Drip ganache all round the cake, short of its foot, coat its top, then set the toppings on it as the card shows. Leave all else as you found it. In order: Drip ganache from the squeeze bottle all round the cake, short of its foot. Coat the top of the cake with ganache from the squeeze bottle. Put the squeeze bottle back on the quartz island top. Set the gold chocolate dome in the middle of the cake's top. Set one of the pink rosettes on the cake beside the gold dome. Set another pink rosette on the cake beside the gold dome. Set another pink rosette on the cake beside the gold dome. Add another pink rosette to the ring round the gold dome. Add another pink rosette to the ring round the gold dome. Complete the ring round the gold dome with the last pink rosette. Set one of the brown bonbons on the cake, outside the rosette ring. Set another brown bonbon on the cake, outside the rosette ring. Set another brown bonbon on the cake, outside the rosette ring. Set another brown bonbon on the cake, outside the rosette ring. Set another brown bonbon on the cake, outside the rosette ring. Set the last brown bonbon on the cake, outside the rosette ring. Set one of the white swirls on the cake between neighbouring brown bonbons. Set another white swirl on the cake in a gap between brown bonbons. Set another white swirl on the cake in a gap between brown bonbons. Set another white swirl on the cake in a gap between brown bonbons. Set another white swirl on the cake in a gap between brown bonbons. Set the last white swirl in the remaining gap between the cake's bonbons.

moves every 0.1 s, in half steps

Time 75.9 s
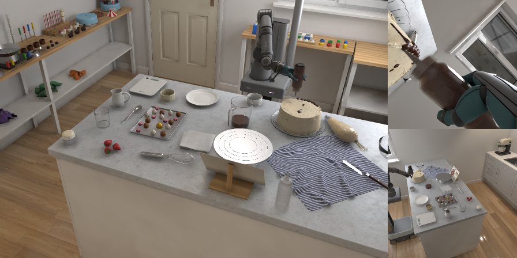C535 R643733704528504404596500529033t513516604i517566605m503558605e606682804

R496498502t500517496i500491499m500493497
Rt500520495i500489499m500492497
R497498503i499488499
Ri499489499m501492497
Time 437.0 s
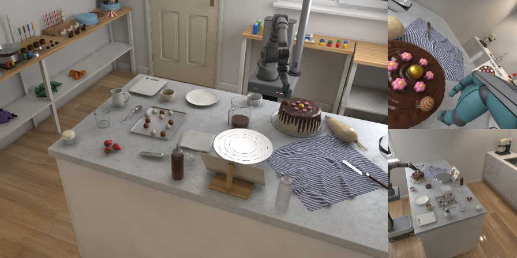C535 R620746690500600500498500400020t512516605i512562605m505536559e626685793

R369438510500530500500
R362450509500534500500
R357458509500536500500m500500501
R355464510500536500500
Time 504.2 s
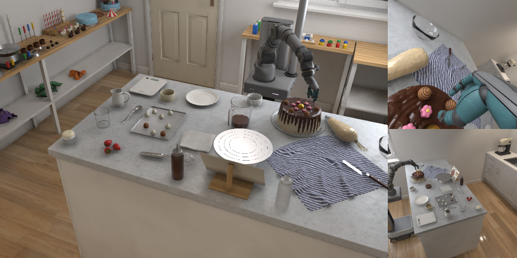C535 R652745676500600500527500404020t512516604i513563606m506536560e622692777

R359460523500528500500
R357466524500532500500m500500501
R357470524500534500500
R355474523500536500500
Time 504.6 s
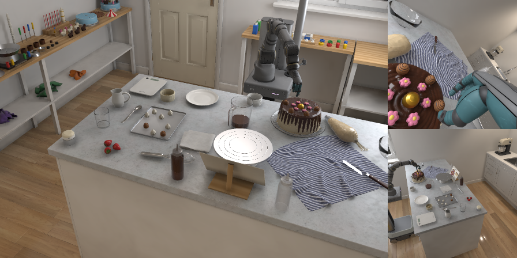C535 R630739680500600500512499401021t512516604i513563606m505536562e617687784

R355476523500536500500
R355478523503538501500
R355480523503538501500
R355482523501538502500
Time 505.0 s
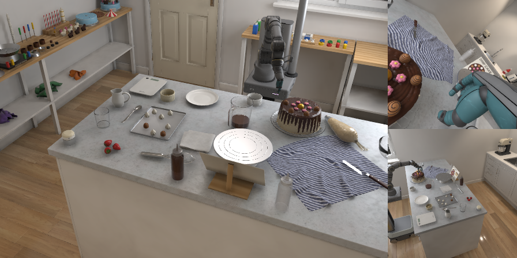C535 R608736683500600500492500400021t512516604i513563606m505536562e614686788

R356484525500536500500
R356484525500536500500
R353484524500534500500
R355486523500532500500
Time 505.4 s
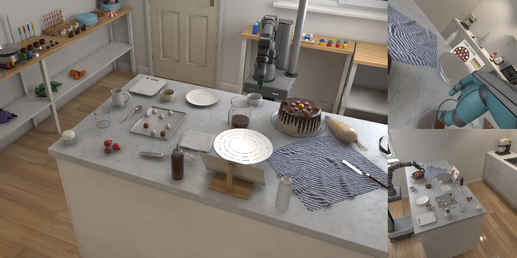C535 R586733687500600500472500404021t512516604i513563606m505536562e611686788

R361488522500526500500
R372488522500522500500
R394490517501516502500
R419494514501512502500
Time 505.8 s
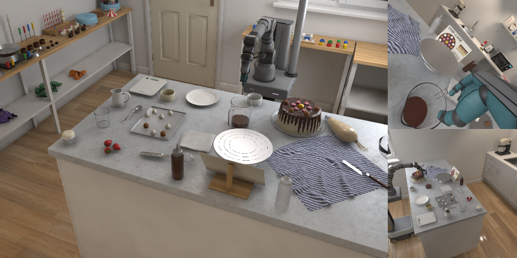C535 R565731690501600500460500408021t512516604i513563606m505536562e606687786

R449496508
hold
hold
hold
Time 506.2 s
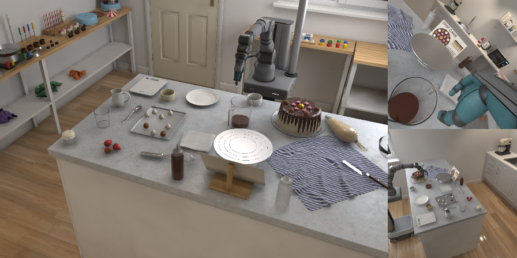C535 R559731691500600500457500410021t512516604i513563606m505536562e604688785

hold
hold
hold
R500502500
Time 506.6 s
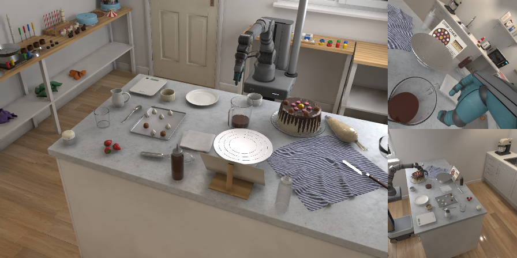C535 R559731691500600500457500410021t512516604i513563606m505536562e604688785

hold
hold
R500500500
hold
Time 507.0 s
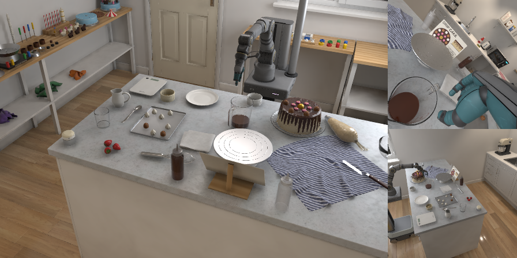C535 R559731691500600500457500410021t512516604i513563606m505536562e604688785

hold
B500499500
B499496501
B498492503
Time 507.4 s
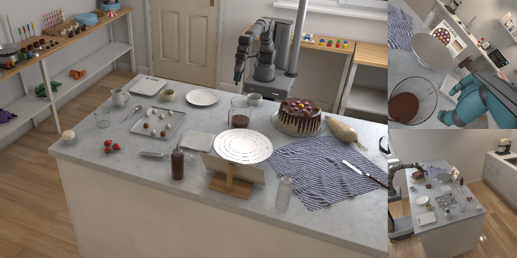C535 R559731691500600500458500409021t512516604i513563606m505536562e604688785

B496487504
B495482505
B494477506
B493473508
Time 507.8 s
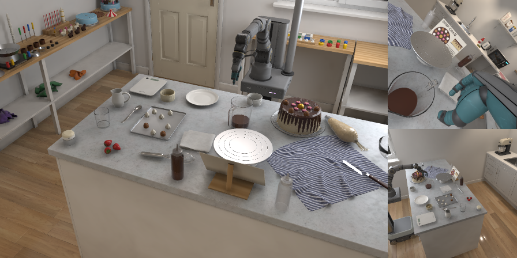C535 R555731695500600500459500409021t512516604i513563606m505536562e599688790

B492469509
B491465511
B490460512
B489456513
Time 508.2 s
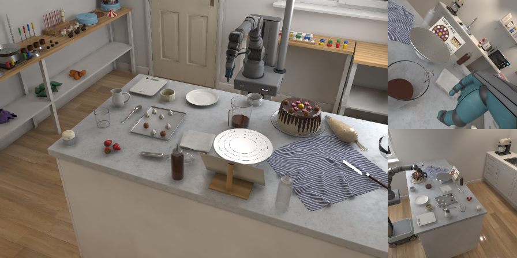C535 R547731702500600500462500408021t512516604i513563606m505536562e588688798

B488453514
B487450515
B486446515
B486443516
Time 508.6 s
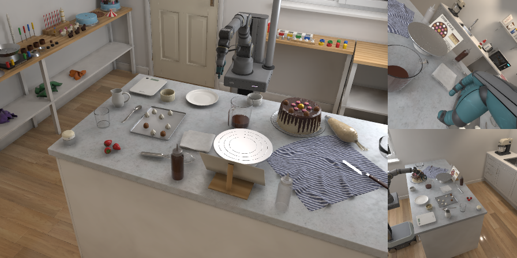C535 R535731712500600500466500406021t512516604i513563606m505536562e572688810

B485440518
B484437519
B484435519
B484433520
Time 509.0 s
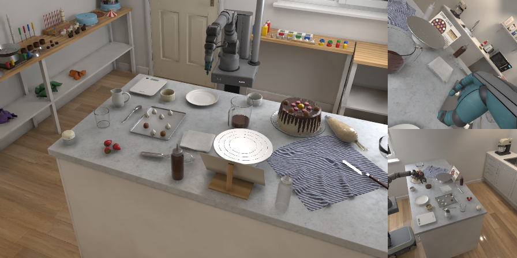C535 R519731724500600500471500404021t512516604i513563606m505536562e551688823

B483431520
B482429521
B482428521
B482427522
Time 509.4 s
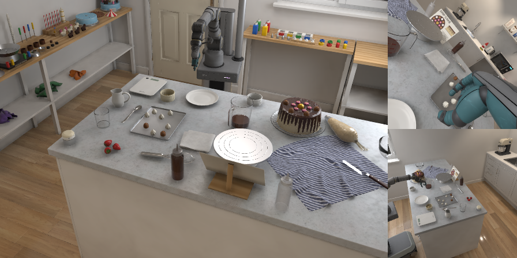C535 R501731736500600500477500403021t512516604i513563606m505536562e526688837

B482426522
B482425522
B481425522
B481425522
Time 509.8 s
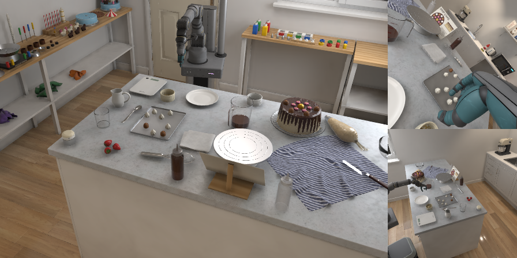C535 R481731747500600500483500401021t512516604i513563606m505536562e499688850

B482426522
B482426521
B482427521
B482428521
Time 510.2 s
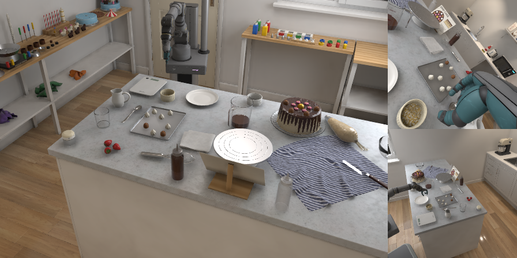C535 R460731757500600500490500401021t512516604i513563606m505536562e472688861

B483430521
B483432520
B484434519
B484437519
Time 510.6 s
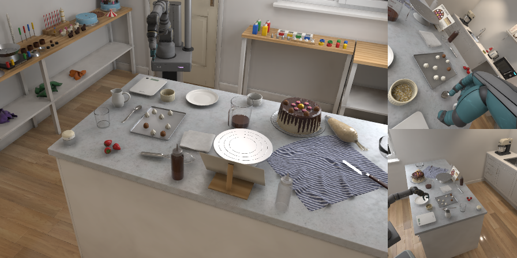C535 R440731765500600500495500400021t512516604i513563606m505536562e446688869

B485439518
B485442517
B486444516
B487448516
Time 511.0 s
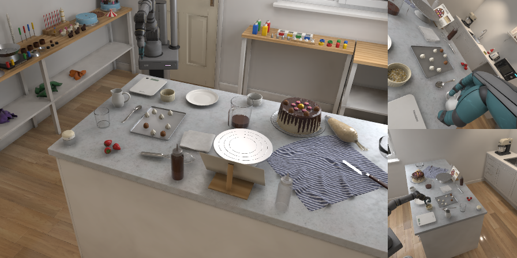C535 R422731771500600500501500400021t512516604i513563606m505536562e423688876

B488451515
B488455513
B489459512
B491463511
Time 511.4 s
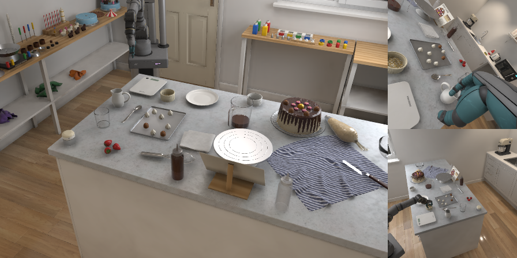C535 R408731776500600500505500400021t512516604i513563606m505536562e405688880

B492467510
B492471508
B493476507
B495480506
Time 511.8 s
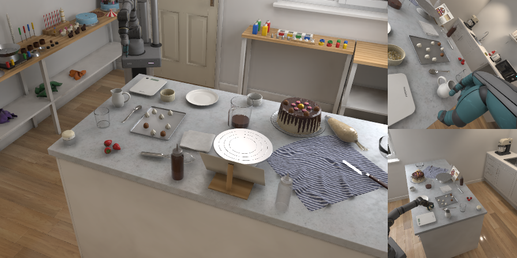C535 R399731778500600500507500400021t512516604i513563606m505536562e393688882

B496485505
B497489503
B498494502
hold
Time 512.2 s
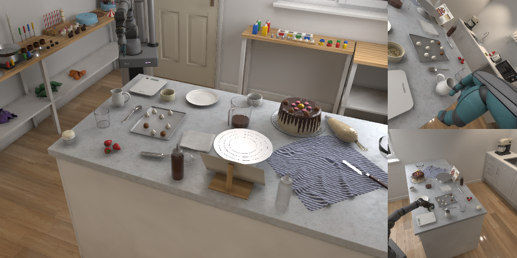C535 R396731779500600500508500400021t512516604i513563606m505536562e389688883

hold
hold
hold
hold
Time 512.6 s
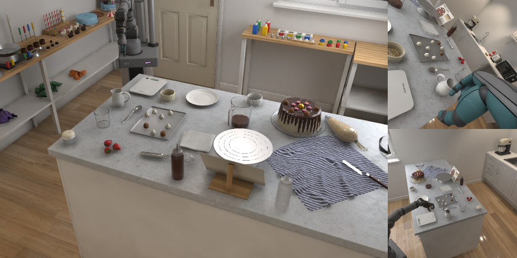C535 R396731779500600500508500400021t512516604i513563606m505536562e389688883

hold
B502496503
B504491506
B506486510
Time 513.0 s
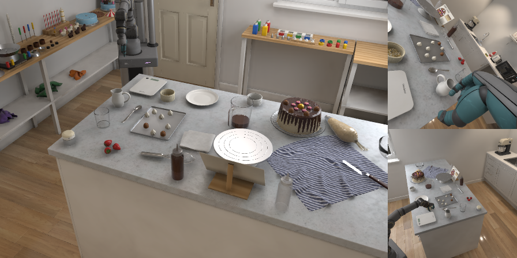C535 R397731778500600500509500400021t512516604i513563606m505536562e387688882

B508482513
B510477517
B513472520
B515468524
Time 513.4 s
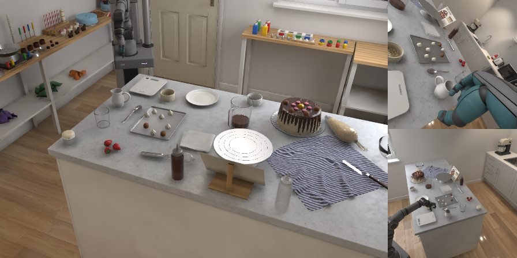C535 R395731774500600500514500401021t512516604i513563606m505536562e381688877

B517463527
B519459530
B521455533
B523452536
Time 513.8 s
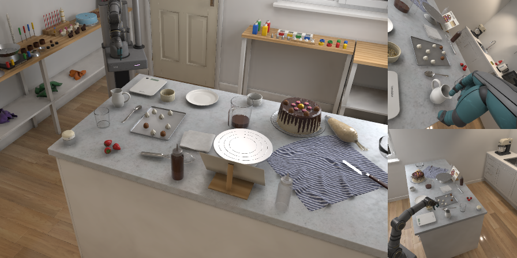C535 R392731765500600500523500403021t512516604i513563606m505536562e370688866

B524448538
B526445540
B527442543
B529440545
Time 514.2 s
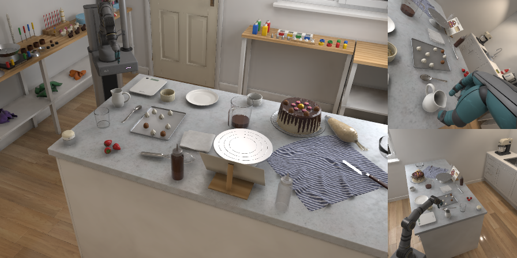C535 R390731753500600500534500406021t512516604i513563606m505536562e356688851

B530438546
B532436548
B532434549
B533433550
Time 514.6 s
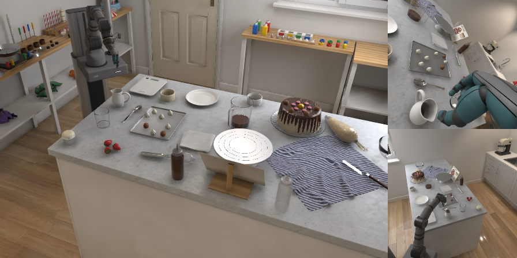C535 R390731738500600500547500412021t512516604i513563606m505536562e342688831

B533432550
B533431551
B533431551
B534432551
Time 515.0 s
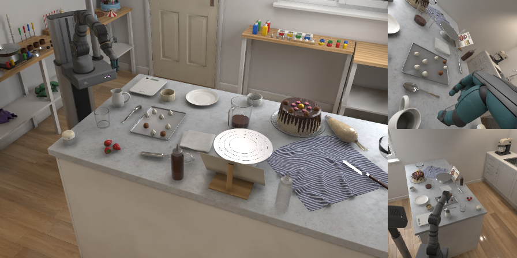C535 R392731723500600500560500420021t512516604i513563606m505536562e331688807

B533432550
B533433550
B532434549
B531436548
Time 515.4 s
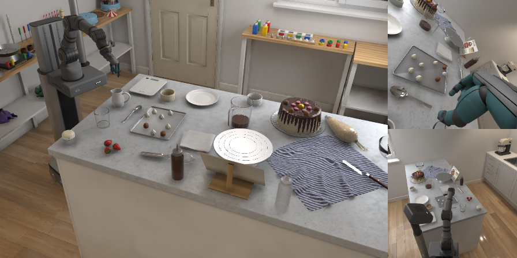C535 R396731708500600500571500429021t512516604i513563606m505536562e323688783

B530438546
B529440545
B528442543
B526445540
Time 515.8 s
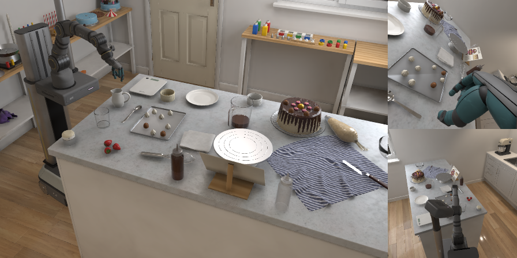C535 R402731696500600500580500440021t512516604i513563606m505536562e319688760

B524449538
B523452536
B521456533
B519459530
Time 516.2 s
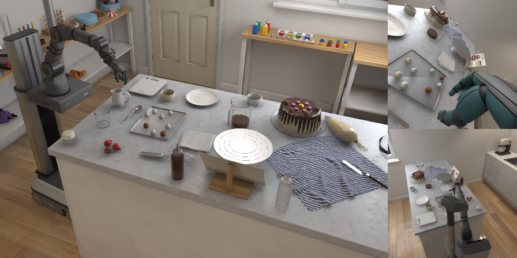C535 R407731686500600500586500448021t512516604i513563606m505536562e319688741

B517463527
B515468523
B512473520
B510477517
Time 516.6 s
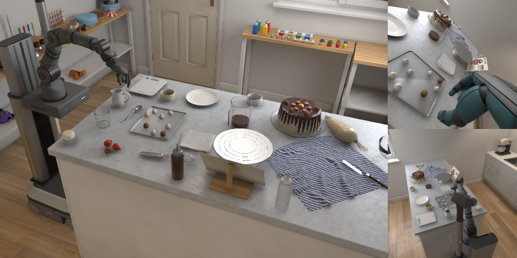C535 R412731680500600500589500455021t512516604i513563606m505536562e319688729

B508482513
B506487509
B504492506
hold
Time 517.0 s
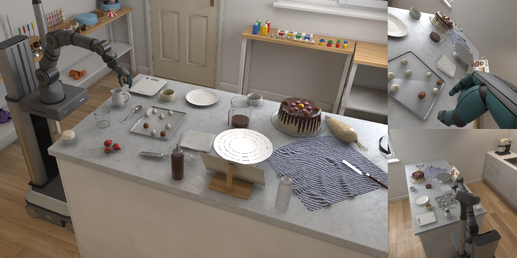C535 R414731678500600500590500457021t512516604i513563606m505536562e320688723

hold
hold
hold
hold
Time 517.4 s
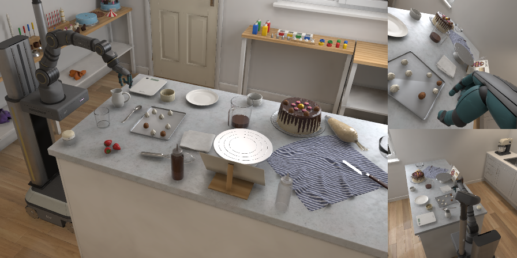C535 R414731678500600500591500458021t512516604i513563606m505536562e320688723

R518514492t501499501
R537532486
R560558478t500499500
R576580473
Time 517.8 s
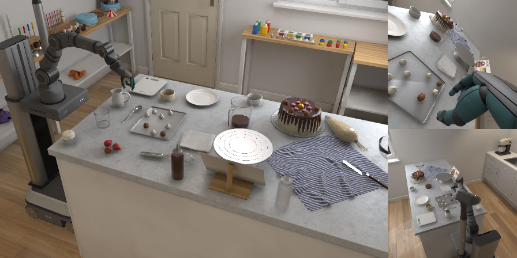C535 R418735676499600500591500458022t513515605i513563606m505536562e324691721

R579600471500498500500
R576614473
R566624475
R555630480501498497500
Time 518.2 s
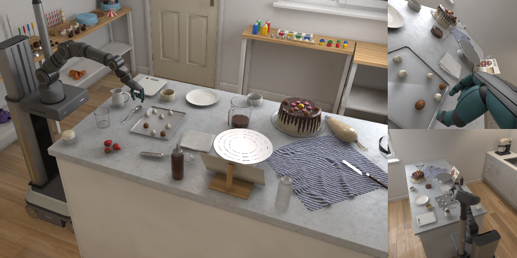C535 R430752672499600500591501458022t513515604i513563606m505536562e336702716

R544632485
R530630489
R519612494
R509590496
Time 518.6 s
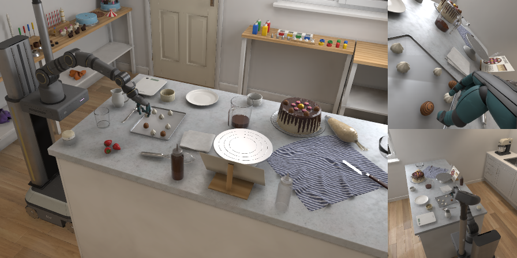C535 R436772670500600501591500459022t513515604i513563606m505536562e342711713

R503556497
hold
R499510498
hold
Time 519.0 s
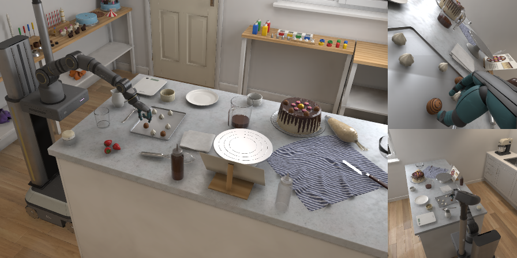C535 R437779670500600500591500459022t513515604i513563606m505536562e343713712

hold
hold
R502524504
R501546508
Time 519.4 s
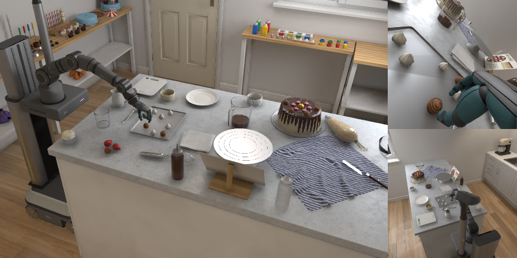C535 R437779670500600500591500459022t513515604i513563606m505536562e344713712

R501556508
R501548506
hold
R500514500
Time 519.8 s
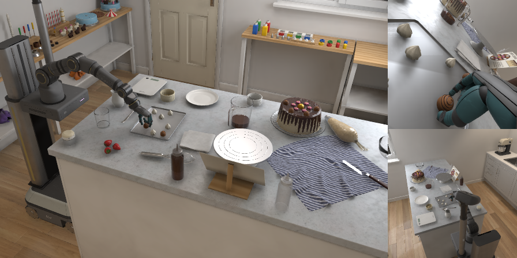C535 R437787671500600500591500459022t513515604i513563606m505536562e345716712

R500506500
hold
hold
hold
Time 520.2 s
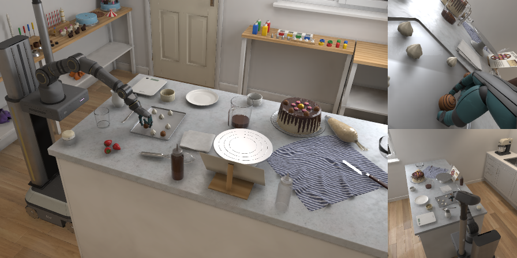C535 R437788671500600500591500459022t513515604i513563606m505536562e345716712

Rt500503500i500496499
Rt500505500i500493499
Ri500494500
Rt500504500
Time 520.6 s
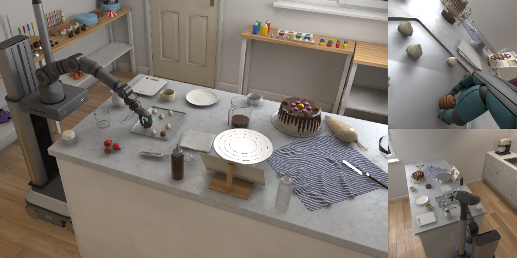C535 R437788671500600500591500459016t513519604i513558605m505536562e345716712

Rt500504500i500496500
Rt500502500i500497499
Rt501505499i501494498m500500498
Rm500500497
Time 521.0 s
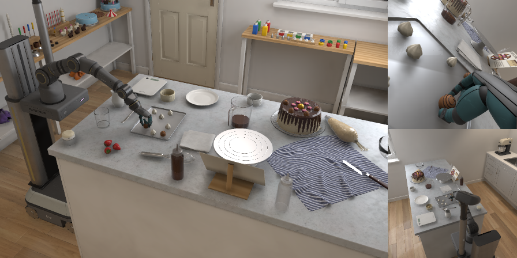C535 R437788671500600500591500459014t513520605i513556605m505536562e345716712

Rt501507499i501493499
Rm500500497
Rt500507499m500500497
hold
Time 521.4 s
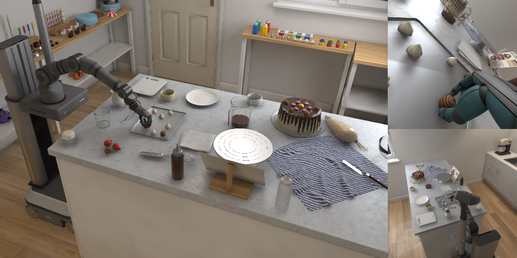C535 R437788671500600500591500459013t513521605i513556605m505536558e345716712

hold
R497478499m500500498
R498452501
R498418505500498500500
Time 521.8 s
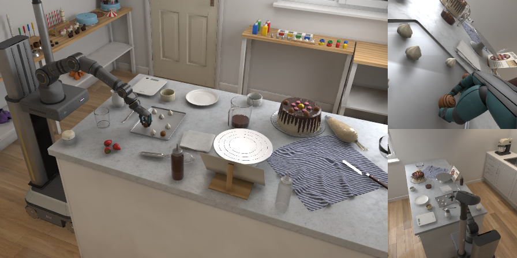C535 R437786671500600500591500459013t513521605i513556605m505536556e345715712

R495396513500496500500m500501499
R490382533500492500500
R483380551500486500500
R478386573500482500500
